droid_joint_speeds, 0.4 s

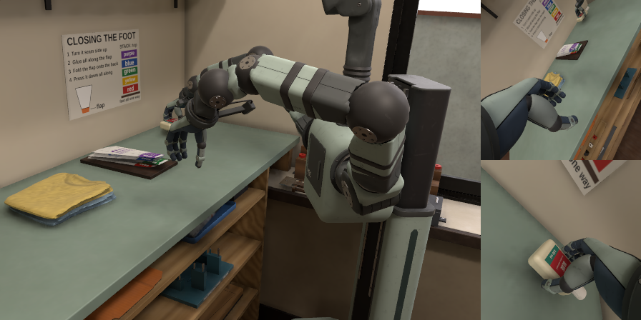R joints 144 39 -28 70 6 -18 -12, 507 -663 841, 6 -6 -100, 73 -68 8, 53, tips 13 6 104, 18 72 106, 3 72 105, -10 72 102. L joints 160 44 48 110 37 -39 -56, 443 136 998, -2 -7 -100, -62 78 -5, 40, tips 13 -13 104, 18 -66 105, 3 -65 105, -11 -66 102. Torso joints 535. Base. Camera 445 1027 1331, -11 -93 -35, -99 10 4

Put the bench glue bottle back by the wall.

[-0.58, 0.47, 0.31, -1.09, -0.63, -0.66, -0.43, 0.52, 0.000, 0.000, 0.000, 0.000, 0.000, 0.000, 0.000, 0.000, 0.000, 0.000, 0.000, 0.000, 0.00, 0.00, 0.00, 0.00, 0.00, 0.00, 0.00, 0.51, 0.000, 0.000, 0.000, 0.000, 0.000, 0.000, 0.000, 0.000, 0.000, 0.000, 0.000, 0.000, 0.000, 0.000, 0.000, 0.000]
